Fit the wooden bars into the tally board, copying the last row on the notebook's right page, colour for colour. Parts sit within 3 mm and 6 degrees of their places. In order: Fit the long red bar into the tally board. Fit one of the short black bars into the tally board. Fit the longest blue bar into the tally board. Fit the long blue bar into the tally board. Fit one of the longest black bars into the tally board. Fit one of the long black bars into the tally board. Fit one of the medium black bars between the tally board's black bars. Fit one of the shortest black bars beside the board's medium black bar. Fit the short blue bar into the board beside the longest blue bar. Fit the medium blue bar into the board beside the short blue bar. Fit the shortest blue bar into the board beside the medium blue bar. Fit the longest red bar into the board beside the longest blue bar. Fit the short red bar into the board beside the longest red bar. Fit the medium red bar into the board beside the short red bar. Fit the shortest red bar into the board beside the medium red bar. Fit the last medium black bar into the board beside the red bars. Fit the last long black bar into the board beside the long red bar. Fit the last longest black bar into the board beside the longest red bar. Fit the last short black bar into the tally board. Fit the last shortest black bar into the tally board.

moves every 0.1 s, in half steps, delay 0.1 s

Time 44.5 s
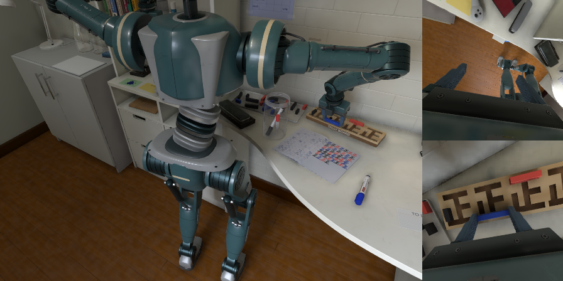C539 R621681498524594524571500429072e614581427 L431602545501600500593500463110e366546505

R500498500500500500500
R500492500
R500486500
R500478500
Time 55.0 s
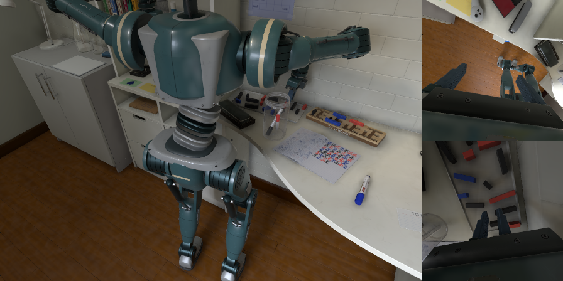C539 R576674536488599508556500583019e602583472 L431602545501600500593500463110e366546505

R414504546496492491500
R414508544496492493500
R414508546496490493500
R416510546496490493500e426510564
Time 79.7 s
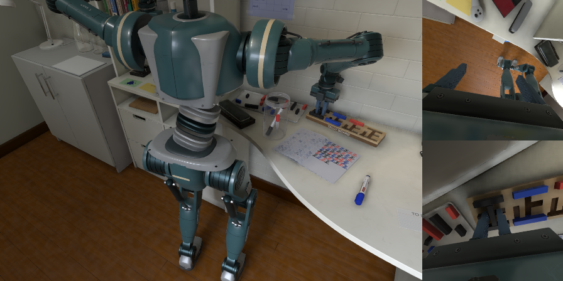C539 R612682516500600500570500429015e610583455 L431602545501600500593500463110e366545505

R500480500
R500474500
R493476506
R479484515500498500500
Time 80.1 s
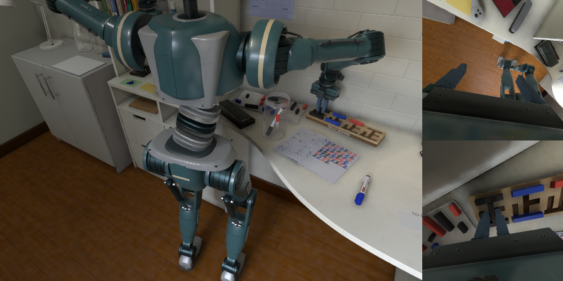C539 R612677516500600500570500429014e611581453 L431602545501600500593500463110e366545505

R457488528500496500505
R434488542500494500500
R419490551500492500500e479496554
R416494554500492500500e473496562
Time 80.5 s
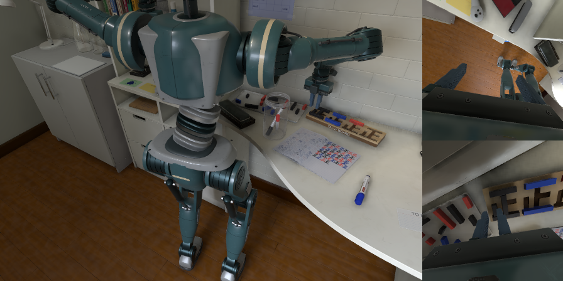C539 R601674523500600500573500431019e608581461 L431602545501600500593500463110e366546505

R416498554500492500500e468500565
R416500554500492502500
R416502554500492502500
R416500554500494500500
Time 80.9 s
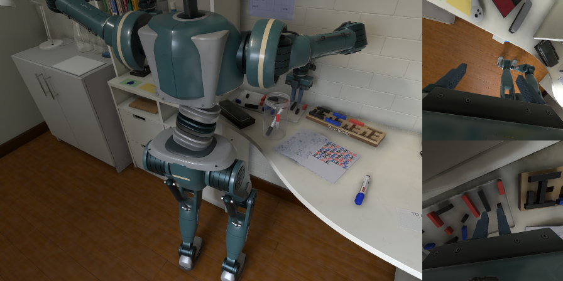C539 R583674535500600500577500436019e601582474 L431602545501600500593500463110e366545505

R416500554500494500500
R417502552500492500500e446510561
R415502552500492500500e442508558
R416502554502492500500e437512555
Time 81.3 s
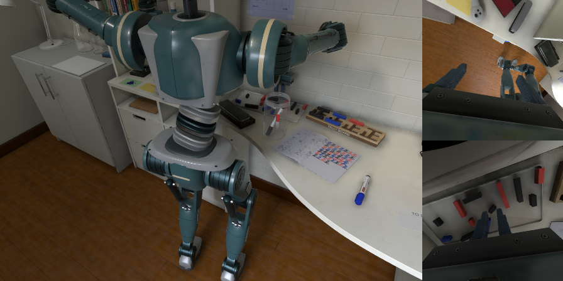C539 R565674546500600499580500440019e589584487 L431602545501600500593500463110e366546505

R416504554502492500500e431514550
R418508554500492500500e425522548
R420510553500492500500e421526542
R419512551500492500500e416526536
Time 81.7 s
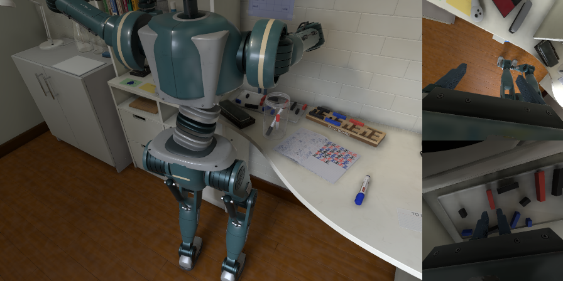C539 R547676558500600499584499445019e573589498 L431602545501600500593500463110e366546505

R432510542502494500500e423522530
R455508529502496500500
R479506515
R491506506
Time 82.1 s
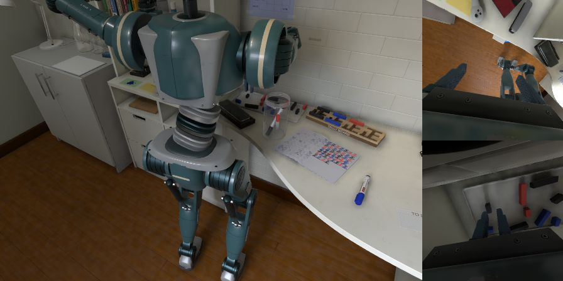C539 R535678566500600500586500448019e561593503 L431602545501600500593500463110e366545505

R498504502
R500502500
hold
hold
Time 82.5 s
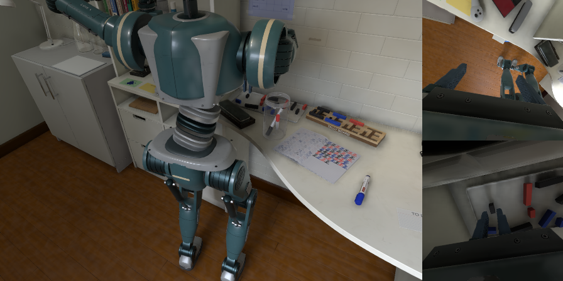C539 R534678566500600500586500448019e560593503 L431602545501600500593500463110e366545505

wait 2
R500510500500498500500
R498520500
R498526498
R500526500
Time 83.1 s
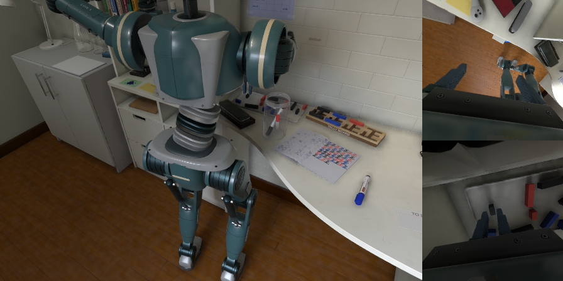C539 R534682566500600500586500449019e559596503 L431602545501600500593500463110e366545505

R500520500
R500512500500500500481
R500504500
R500502500
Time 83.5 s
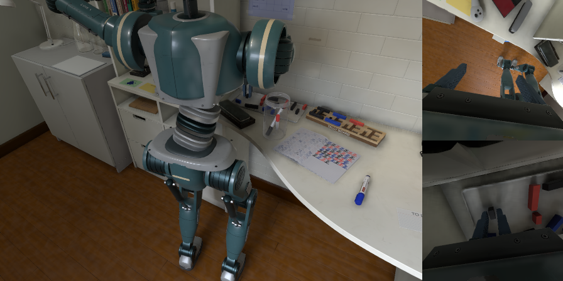C539 R534685566500600500586500449011e557598502 L431602545501600500593500463110e366545505

hold
R500500500
R500492500
R500482500
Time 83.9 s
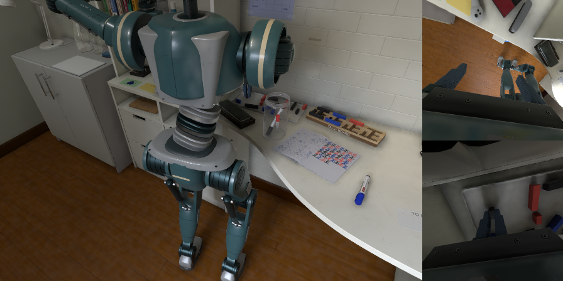C539 R534684566500600500586500449010e557598502 L431602545501600500593500463110e366545505

R500470500
R502464498
R514470491498494502500
R532476480498486502500e549474489
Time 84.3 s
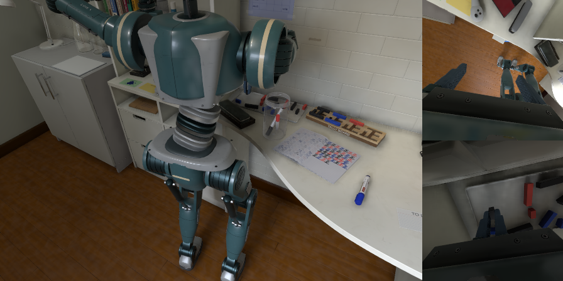C539 R535678566500600500587500451010e562593502 L430602545501600500593500463110e366545505

R556478465500474500500e569466480
R575476452500466500500e587462466
R586482446500462500500
R590490443498460500500
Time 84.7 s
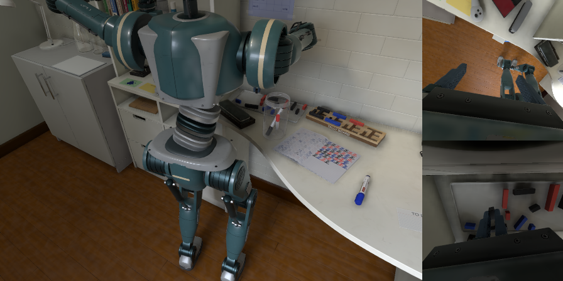C539 R550673556500600501596500472010e580586495 L431602545501600500593499463110e366546505

R590494443498458500500
R590498443498460500500e567484444
R590500443500460498500e560482441
R590500443500460498500e557486436
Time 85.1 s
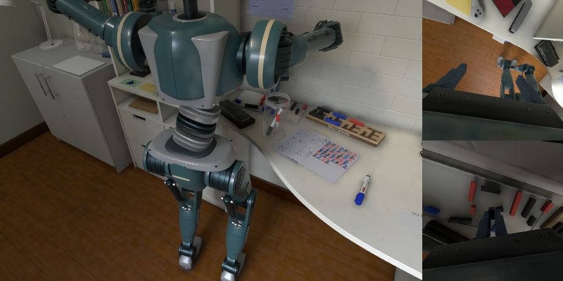C539 R569672544500600500600500502010e595582482 L431602545501600500593499463110e366546505

R588500443500458500500e551492437
R588502443498458500500e545492436
R590502443498460500500e539494438
R590502443500460500500e536496434
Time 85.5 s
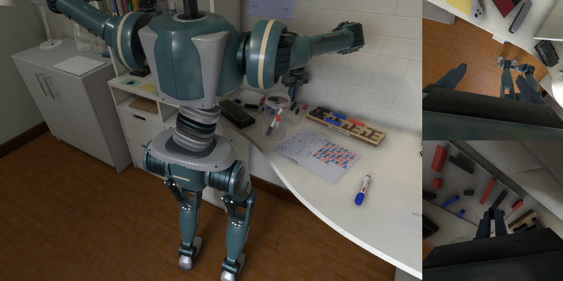C539 R588672531500600500595500532010e605581468 L431602545501600500593500463110e366545505

R590506443500460500500e531500438
R588508443500460498500e526498441
R586508444500460498500
R580508447500462498500
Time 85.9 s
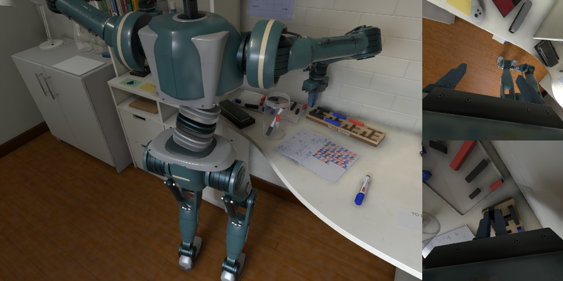C539 R607674519500600500581500559010e611580454 L431602545501600500593499463110e366546505

R561506462500472500500
R538504477498482500500
R516504490
R503506497
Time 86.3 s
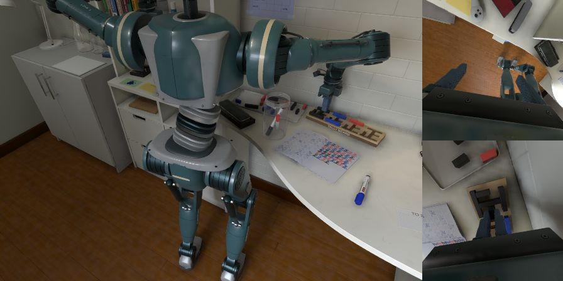C539 R616675513500600499571501570010e612581449 L431602545501600500593500463110e366546505

R500504500502500500500
hold
hold
hold
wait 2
